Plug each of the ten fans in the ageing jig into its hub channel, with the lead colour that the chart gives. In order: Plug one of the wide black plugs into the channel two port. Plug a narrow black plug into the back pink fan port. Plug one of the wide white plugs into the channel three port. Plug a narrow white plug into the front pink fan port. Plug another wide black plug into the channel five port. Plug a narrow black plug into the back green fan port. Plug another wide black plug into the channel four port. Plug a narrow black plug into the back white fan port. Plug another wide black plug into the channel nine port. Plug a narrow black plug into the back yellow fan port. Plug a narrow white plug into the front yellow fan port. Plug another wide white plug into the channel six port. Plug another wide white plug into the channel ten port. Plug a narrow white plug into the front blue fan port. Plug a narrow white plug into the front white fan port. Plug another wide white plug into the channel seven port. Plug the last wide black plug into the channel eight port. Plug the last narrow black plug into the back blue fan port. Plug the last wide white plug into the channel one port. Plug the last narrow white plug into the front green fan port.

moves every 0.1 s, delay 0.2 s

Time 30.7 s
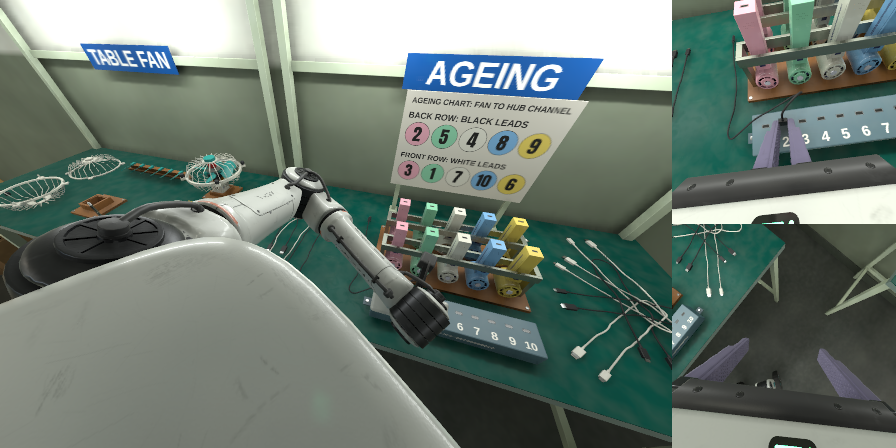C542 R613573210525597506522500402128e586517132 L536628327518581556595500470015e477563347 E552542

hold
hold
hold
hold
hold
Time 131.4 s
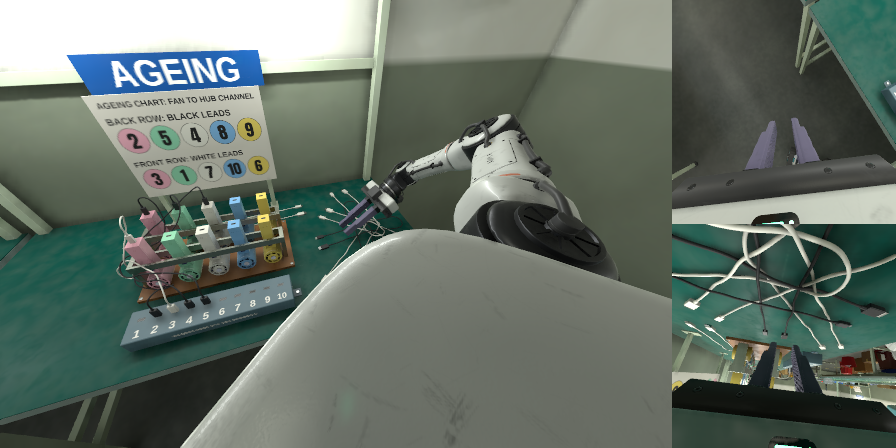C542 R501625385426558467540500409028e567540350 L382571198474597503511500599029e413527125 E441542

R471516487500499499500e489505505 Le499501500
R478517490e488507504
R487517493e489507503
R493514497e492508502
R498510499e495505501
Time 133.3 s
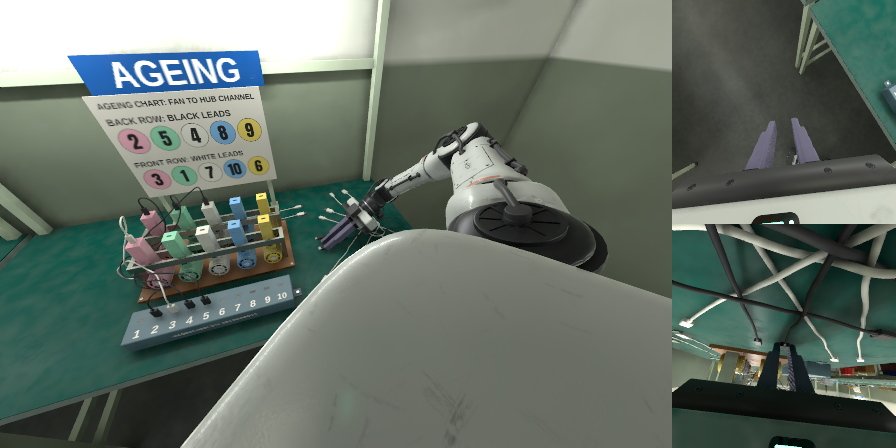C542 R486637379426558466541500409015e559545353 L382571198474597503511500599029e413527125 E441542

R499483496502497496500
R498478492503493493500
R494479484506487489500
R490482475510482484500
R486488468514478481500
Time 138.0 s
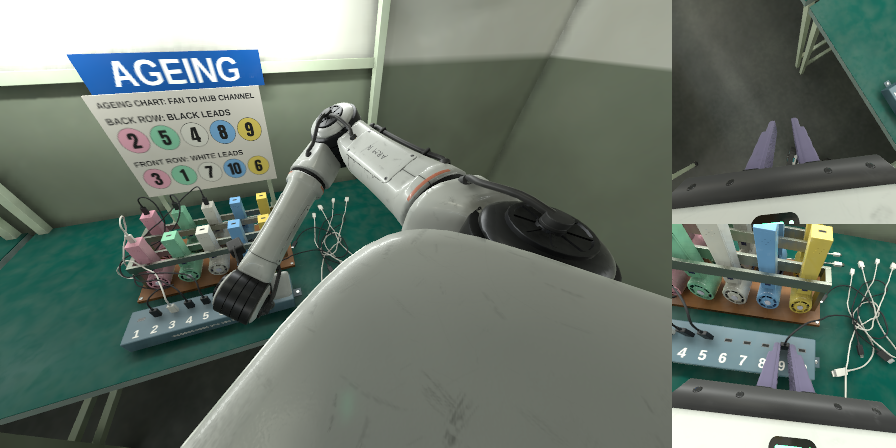C542 R451626333482581556596501529015e498536351 L382571198474597503511500599029e413527125 E441542

hold
R499499500
R500495498
R502490494
R504481489499502499500
R508472488498505499500
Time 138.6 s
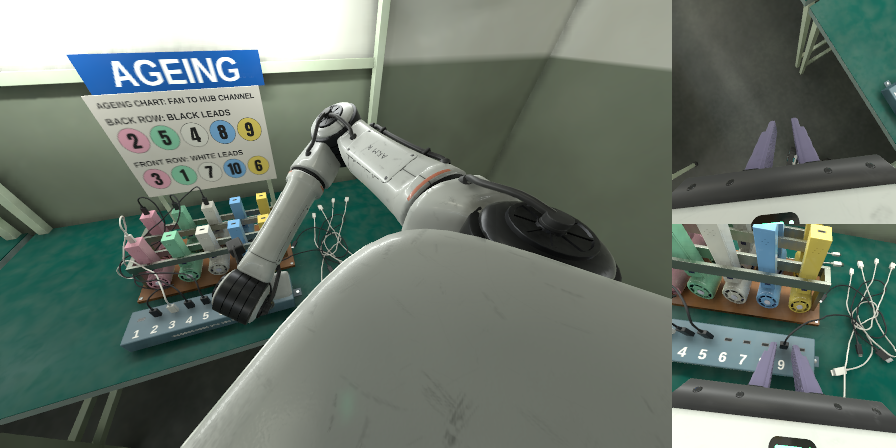C542 R451625332483581556596500529028e498536351 L382571198474597503511500599029e413527125 E441542

R515468491496511499500
R525468497493517499500
R536473507490524499500
R545480515489529499500
R550486520488531500500e563496513
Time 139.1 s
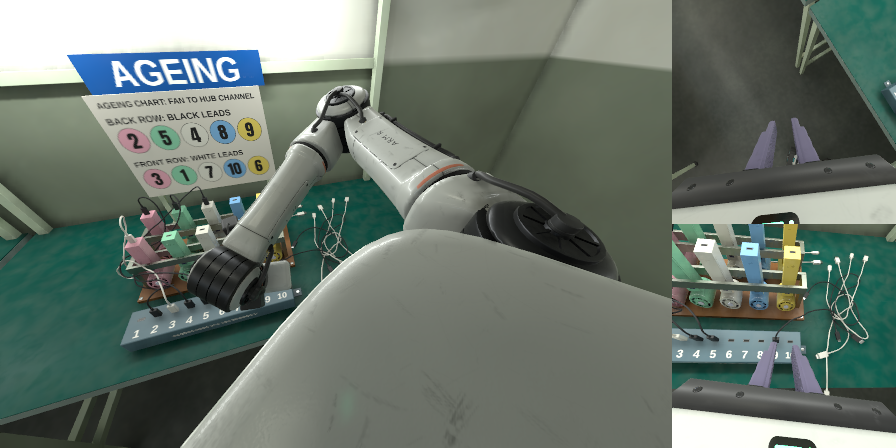C542 R458610328492585552599501514028e502529353 L382571198474597503511500599029e413527125 E441542

R550491523488531502500
R544496528488531504500
R536502534489531505500
R525508541490531506500
R517513546491531507500
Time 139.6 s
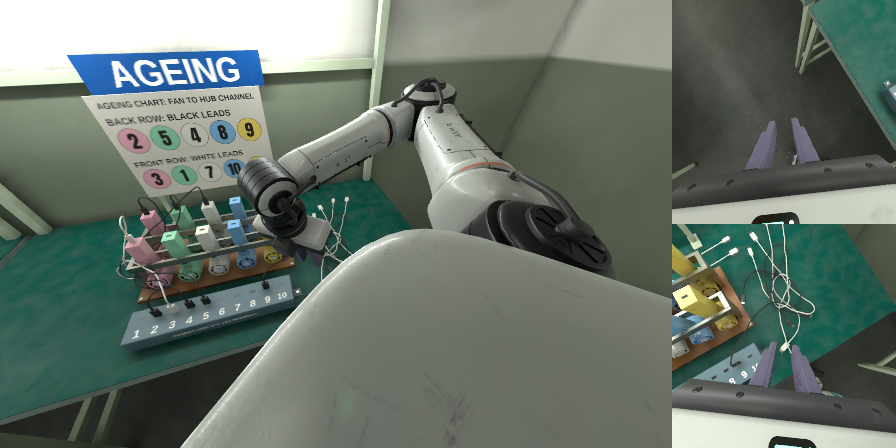C542 R484603339513595528590501457028e539529358 L382571198474597503511500599029e413527125 E441542

R513515550492531508500
R511516551493529509500
R508515547496524509500
R507513540498519507500
R505508529500512504500
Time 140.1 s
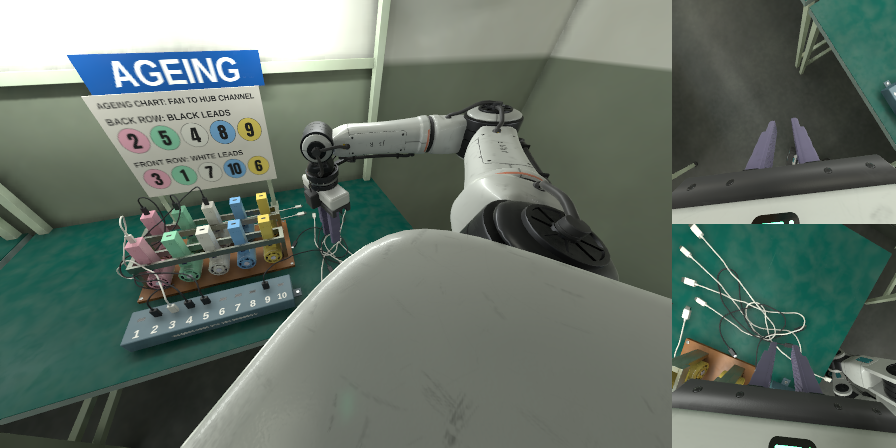C542 R494610364507600503551499414028e563536352 L382571198474597503511500599029e413527125 E441542

R503505518500506502500
R501502509
hold
hold
hold
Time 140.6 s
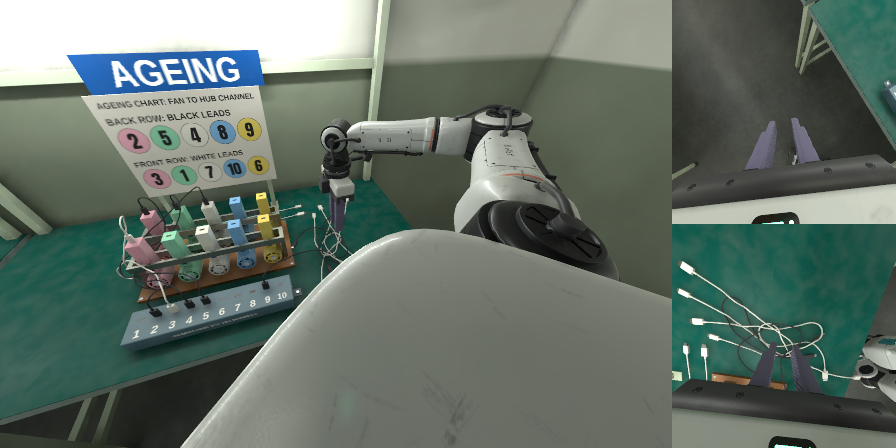C542 R497614378500600499532499405028e566537351 L382571198474597503511500599029e413527125 E441542

R500502507501502500489
R500505517501505500500
R501508530500510500500
R501510543500515500500
R501513555500518500500e470495511 Le500501500
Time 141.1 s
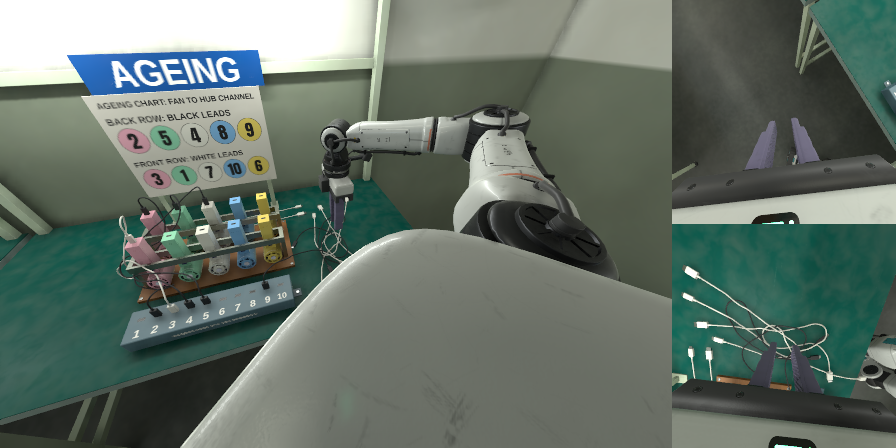C542 R497615382500600500529500404022e564537351 L382571198474597503511500599029e413527125 E441542

R502515561500519500500
R501512559501517500500
R502511549501514500500
R501508536502509500500
R500505522502505500500
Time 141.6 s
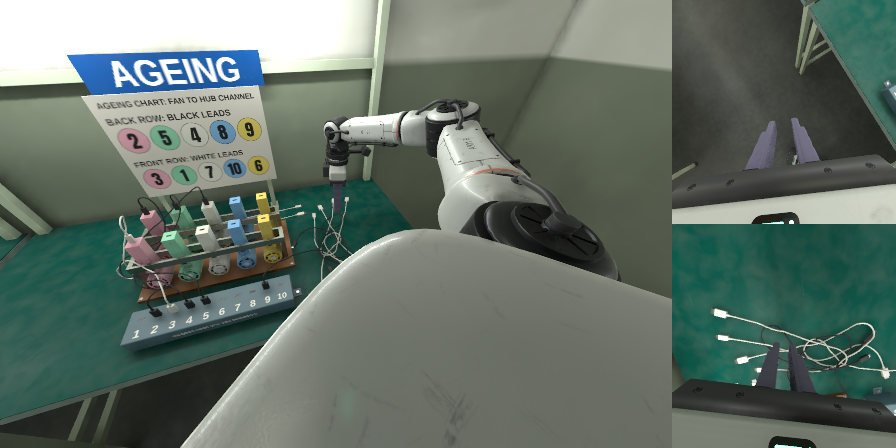C542 R498622411500600498497498400017e546536357 L382571198474597503511500599029e413527125 E441542

R500502511
hold
hold
hold
R500508500
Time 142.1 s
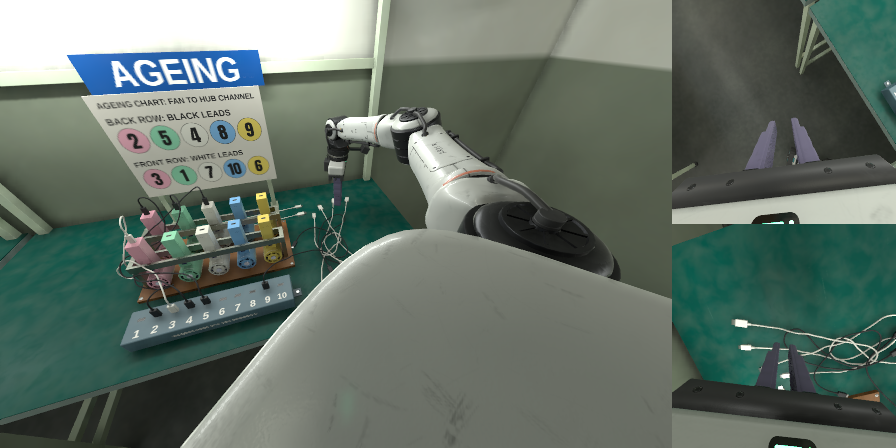C542 R498624422500600500488500401017e534539359 L382571198474597503511500599029e413527125 E441542

R500516501
R500524501
R499528501
R499525500
R500518500
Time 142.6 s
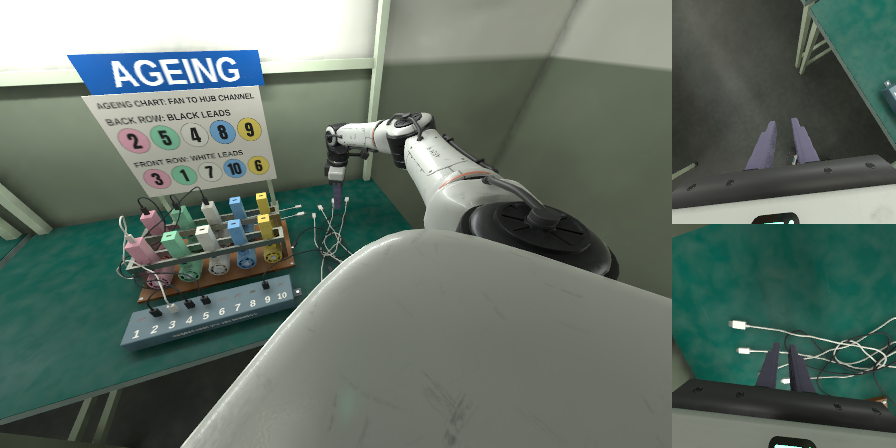C542 R498631422500600500487500401017e532542358 L382571198474597503511500599029e413527125 E441542

R501511501
R500506500
hold
R500505500
hold
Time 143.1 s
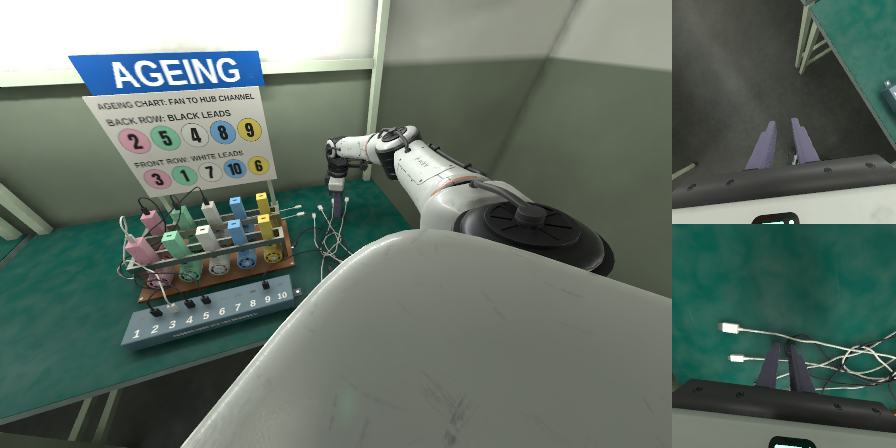C542 R498639423500600500487500401017e528547358 L382571198474597503511500599029e413527126 E441542

hold
R500505500500500499483
hold
hold
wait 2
R501505504501500500500
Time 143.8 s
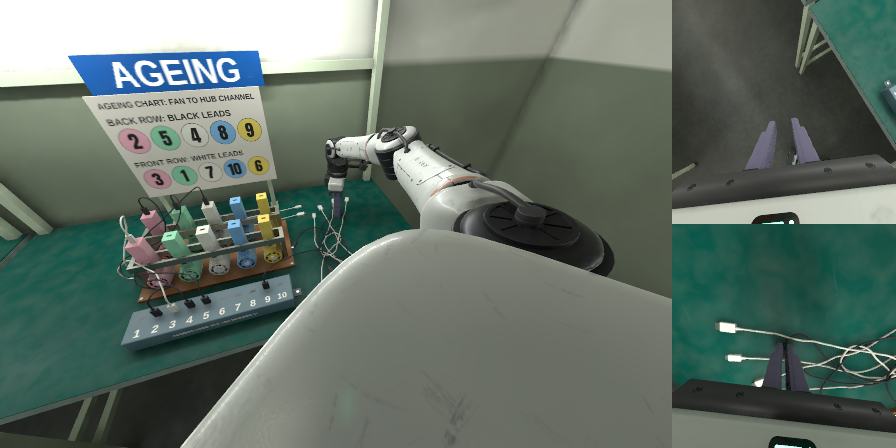C542 R498639422500600499488499401002e528547358 L382571198474597503511500599029e413527126 E441542

hold
hold
R501502505
R501499506
R502493509502501501500
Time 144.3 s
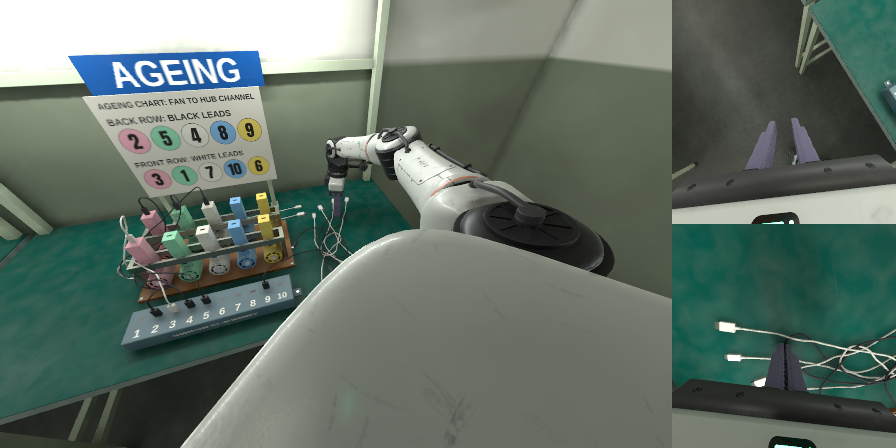C542 R498639422499600499488499401002e528547358 L382571198474597503511500599029e413527126 E441542

R503487512503500502500
R503484516505500502500
R504484522508500502500
R505486527510500502500
R505487530512500502500
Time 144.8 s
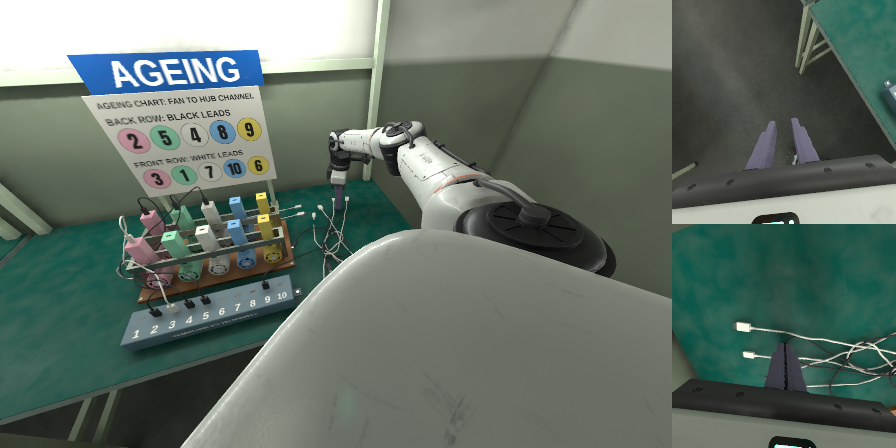C542 R499633428497600505487505401002e530545358 L382571198474597503511500599029e413527125 E441542

R505487532513500502500
R506487531512500502500
R507485529511500502500
R509481526511500502500
R512476521508500502500
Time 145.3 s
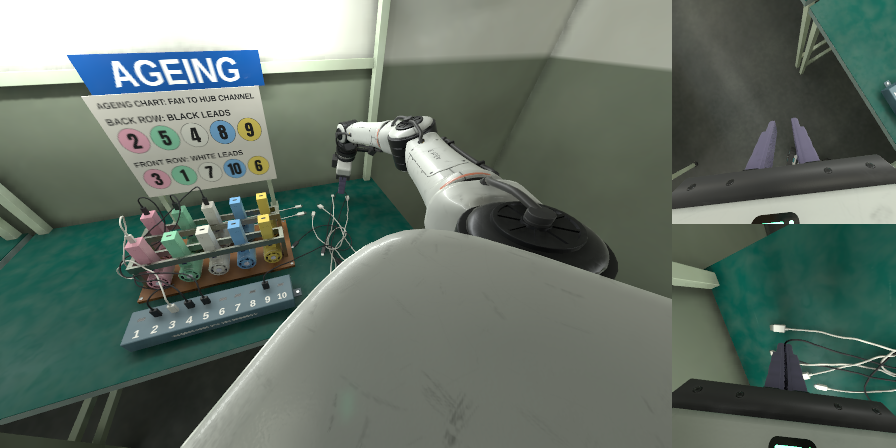C542 R502625444493596526487525404002e534543358 L382571198474597503511500599029e413527125 E441542

R514471517505500502500
R516467514504500502500
R517464510503500502500
R518463509503500502500
R518464509503500502500
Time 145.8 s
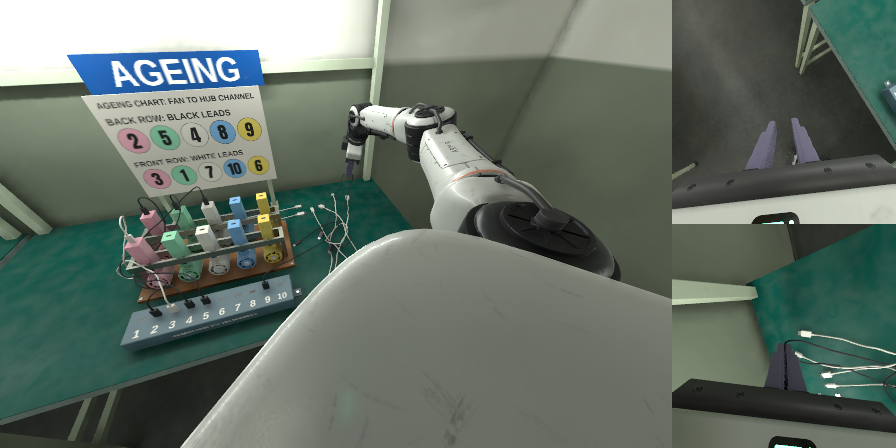C542 R510610454489592538486536408002e540538358 L382571198474597503511500599029e413527125 E441542

R517463509504500502500
R516461509504500503500
R516460507503499504500
R514457504503499504500e509487498
R511454502504500504500e511485497
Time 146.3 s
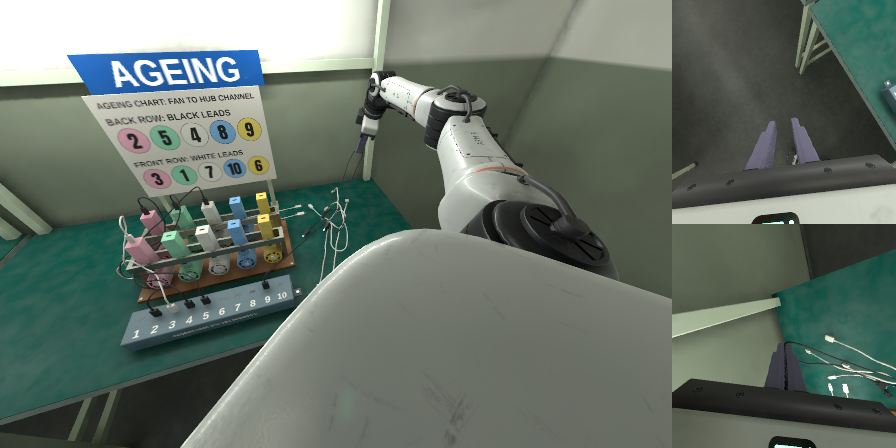C542 R519588459484589543484541410002e548533357 L382571198474597503511500599029e413527125 E441542

R510452500504500504500e509487497
R509451499504500503500e506488498
R508451499504500502500e503487499
R507455499504500501500e501487498
R506463500504501500500
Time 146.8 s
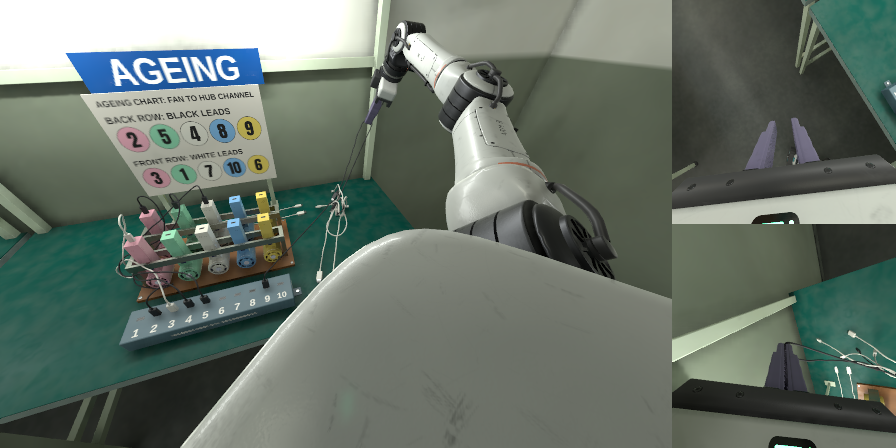C542 R525561459477584548482545413002e553525355 L382570198474597503511500599029e413527125 E441542

R505474500504501499500
R503483500
R502492500
hold
R500500501
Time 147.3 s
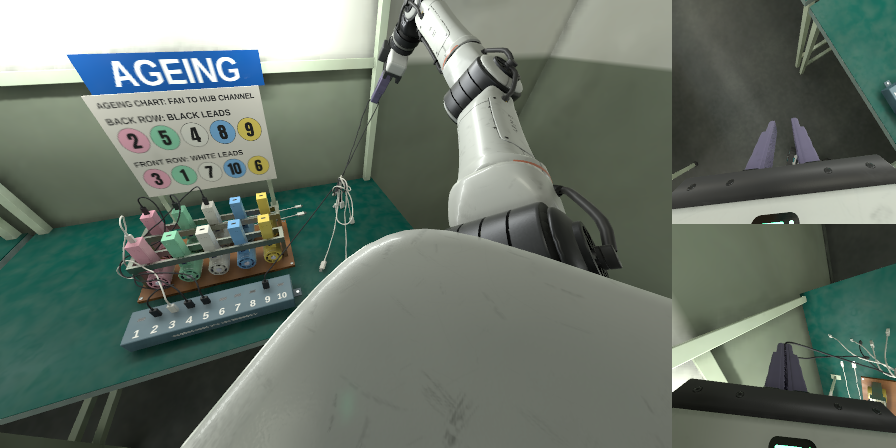C542 R528546458477582553481550415002e554521354 L382571198474597503511500599029e413527125 E441542

hold
hold
hold
hold
hold
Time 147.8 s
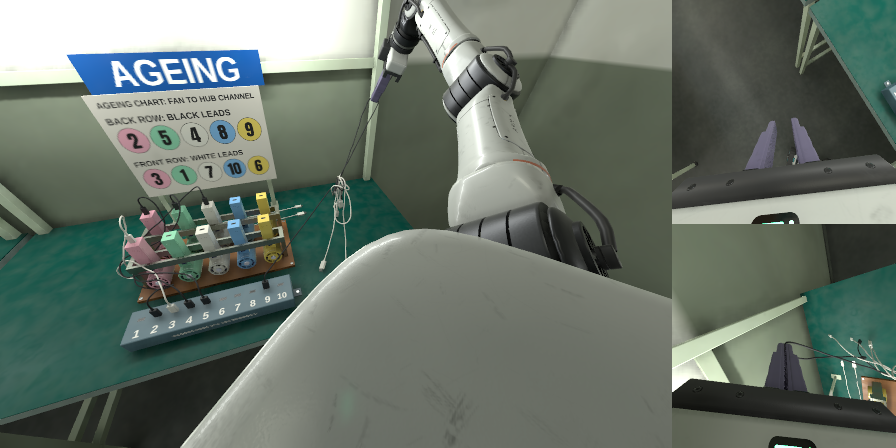C542 R528546458477582553481550415002e553520354 L382571198474597503511500599029e413527125 E441542

hold
hold
hold
hold
hold
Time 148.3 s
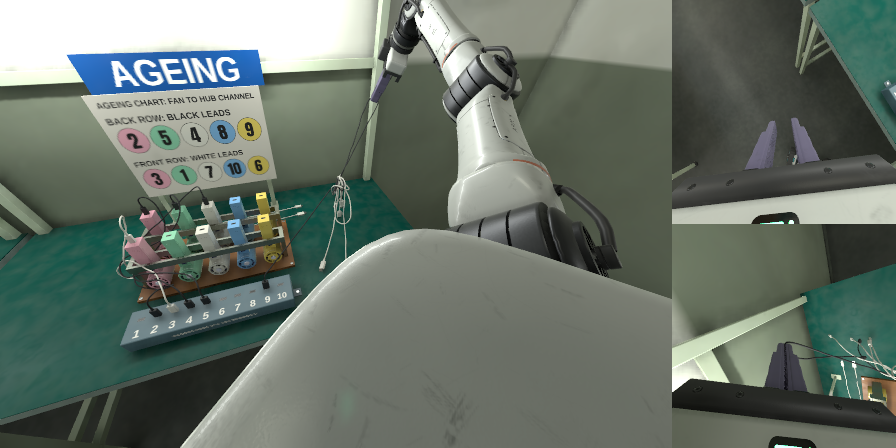C542 R528546458477582553481550415002e553520354 L382571198474597503511500599029e413527125 E441542

hold
hold
hold
hold
hold
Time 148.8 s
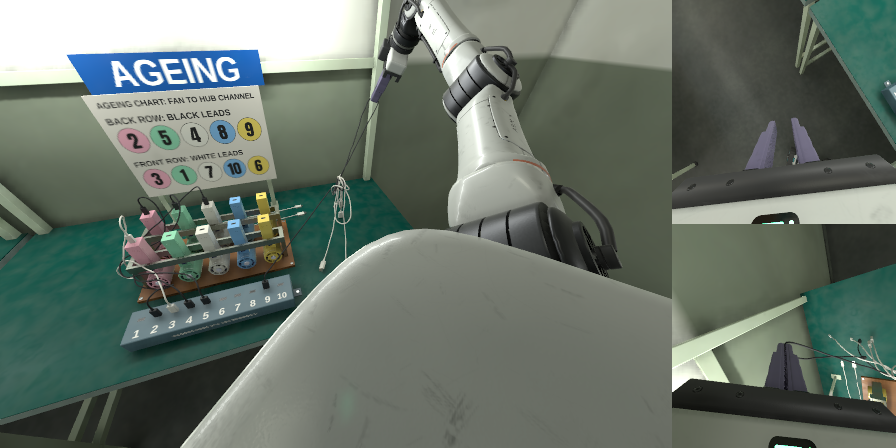C542 R528546458477582553481550415002e553520354 L382571198474597503511500599029e413527125 E441542

hold
hold
hold
hold
R503503500500500498500
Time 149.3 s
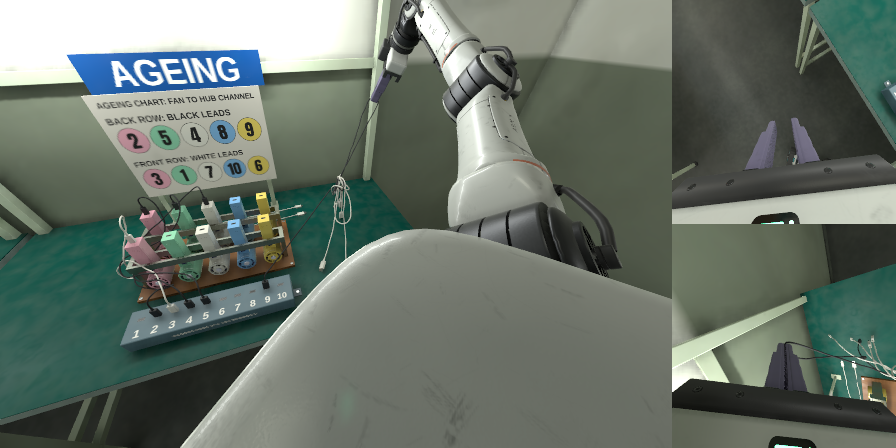C542 R528546458477582553481550415002e553520354 L382571198474597503511500599029e413527125 E441542

R506507499499501497500
R512514498497501495500
R518520497496501492500
R522525497495502491500
R525529496495503491500
R526530496495502491500
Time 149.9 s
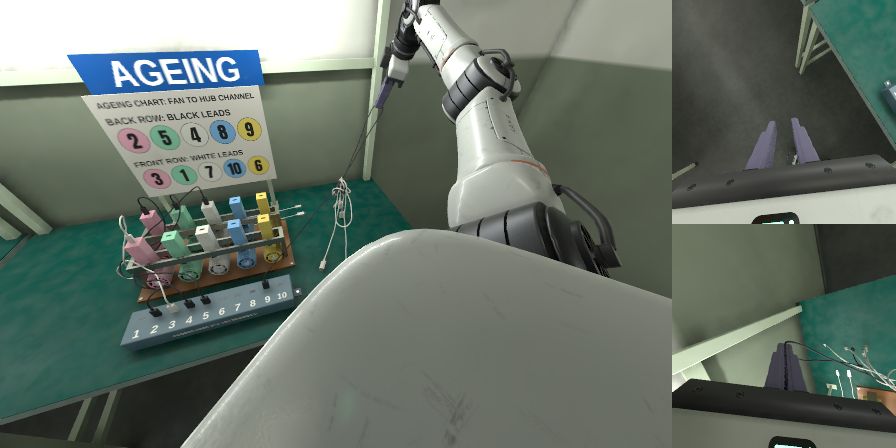C542 R533552457485585550484548414002e553521354 L382571198474597503511500599029e413527125 E441542

R525529495495502492500
R525529494495502493500
R525529494495501493500
R525529492495501494500
R525529490495501496500
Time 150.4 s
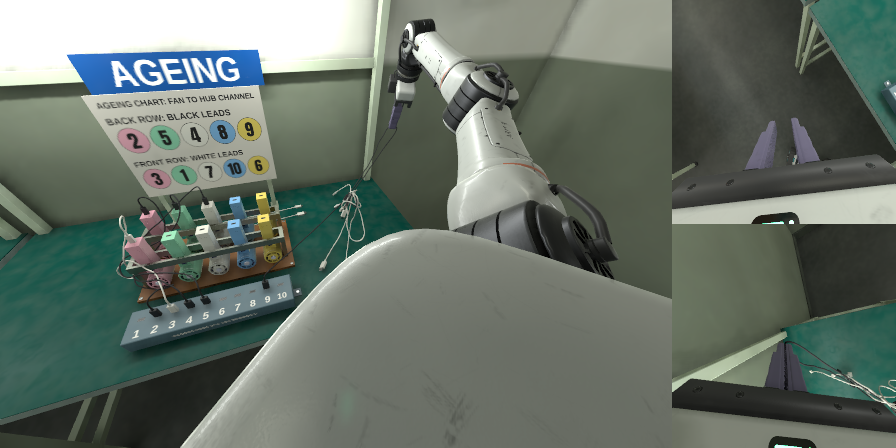C542 R547568454501591542487542410002e555526354 L382571198474597503511500599029e413527125 E441542

R524529489495501497500
R524529489495501496500
R523527490495500496500
R523524493497500497500
R523519498500501498500
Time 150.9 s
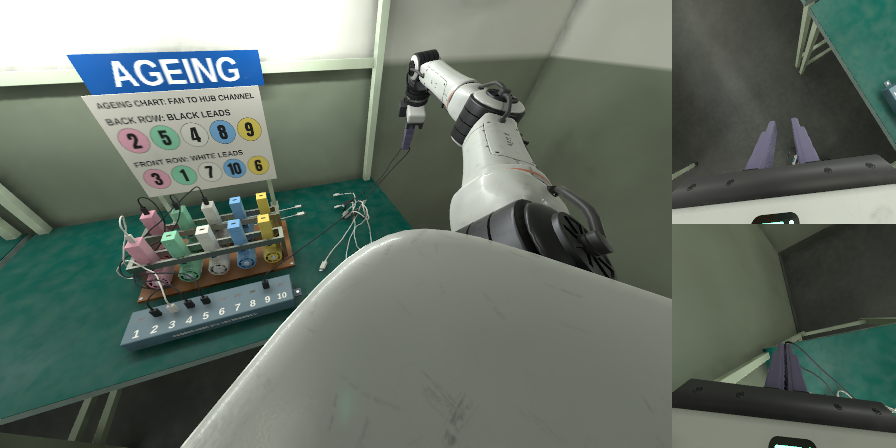C542 R561585449510594533489534406002e560531353 L382571198474597503511500599029e413527125 E441542

R522513503502500498500
R520507508504500497500
R520502512507500496500
R520500515508500497500
R520500516508500497500
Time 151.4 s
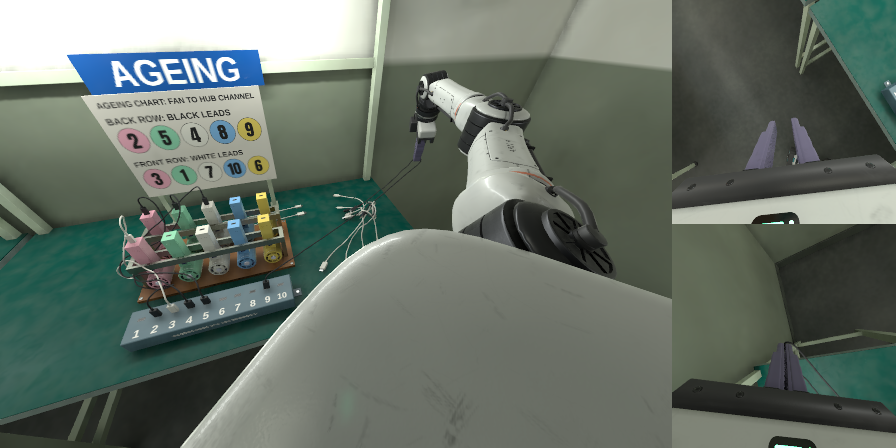C542 R572594449515593533490534407002e564535352 L382571198474597503511500599029e413527125 E441542

R520500516509500496500
R518500515509500497500
R516500513508500498500
R515500511507500498500
R511500508505500498500
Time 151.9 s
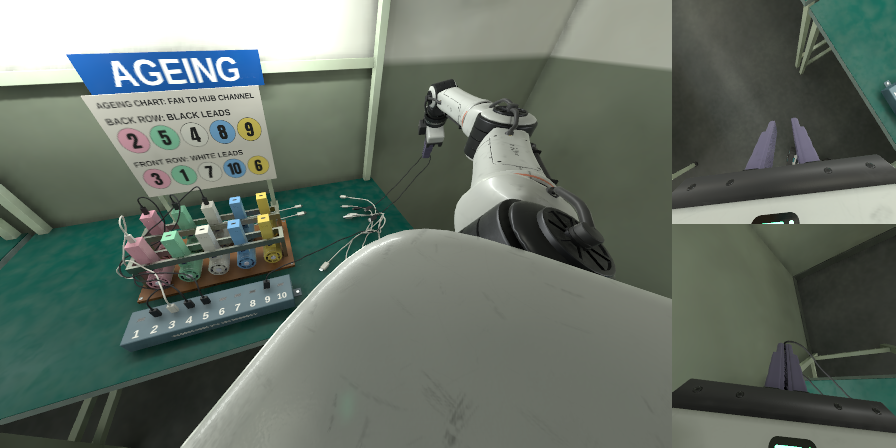C542 R583594457520586547493549413002e566536350 L382571198474597503511500599029e413527125 E441542

R506500505503500499500
R502500502502500499500
R501499501
hold
hold
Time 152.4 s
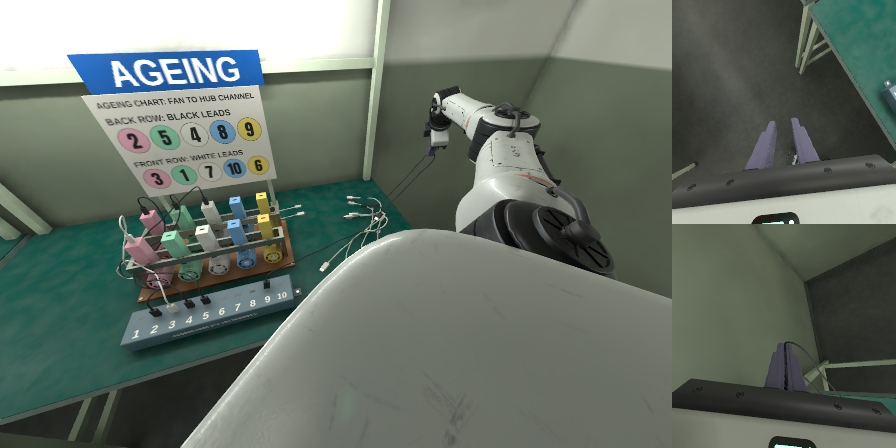C542 R588594461523581554495556417002e568537349 L382571198474597503511500599029e413527125 E441542

hold
hold
hold
hold
hold
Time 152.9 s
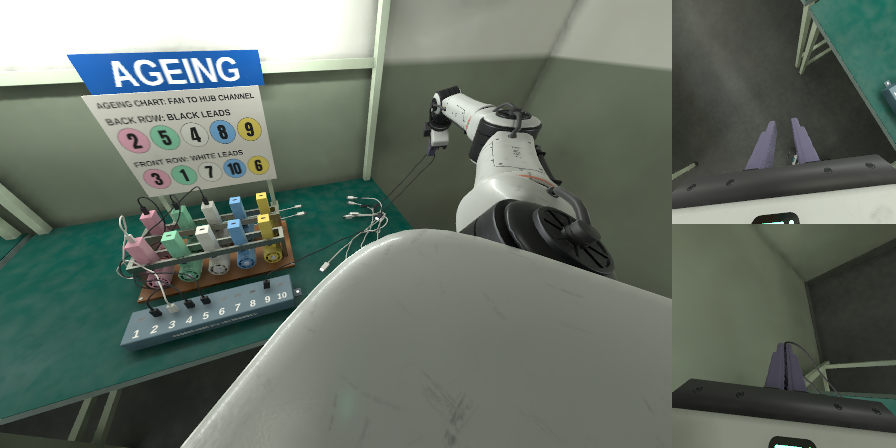C542 R588594461523581554495556418002e568537349 L382571198474597503511500599029e413527125 E441542

hold
hold
hold
hold
hold
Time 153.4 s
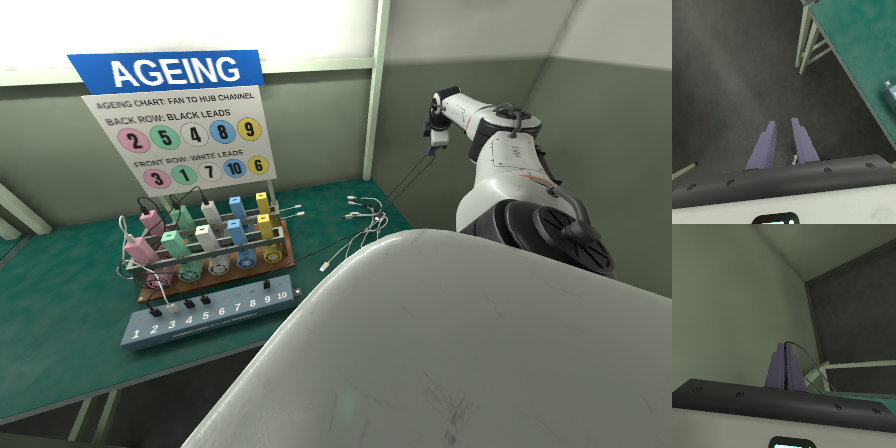C542 R588594461523581554495556418002e568537349 L382571198474597503511500599029e413527125 E441542

hold
hold
hold
hold
hold
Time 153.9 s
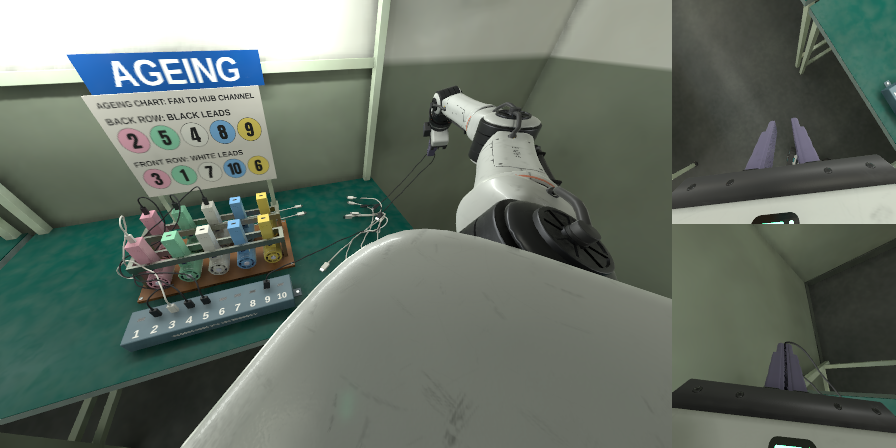C542 R588594461523581554495556418002e568537349 L382571198474597503511500599029e413527125 E441542

hold
hold
hold
hold
hold
